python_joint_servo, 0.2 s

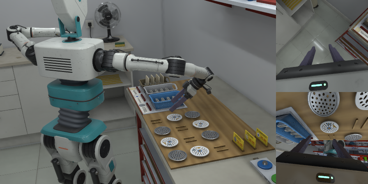R joints 61 86 -84 76 -46 89 54, 309 -446 905, -17 69 -71, -96 -26 -3, 98. L joints 125 64 -121 120 -97 69 56, 489 290 1040, 42 0 -91, 0 -100 0, 60. Torso joints 399. Base. Camera -1221 -1027 1665, 82 43 -38, 44 -90 -7
right.servo_j([1.056, 1.509, -1.471, 1.329, -0.803, 1.561, 0.940])
right.gripper.move(0.098)
left.servo_j([2.184, 1.120, -2.110, 2.101, -1.696, 1.204, 0.984])
left.gripper.move(0.060)
torso.move(0.399)
base.move(0.000, 0.000, 0.000)

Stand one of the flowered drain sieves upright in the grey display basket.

right.servo_j([0.977, 1.450, -1.517, 1.141, -0.700, 1.637, 0.798])
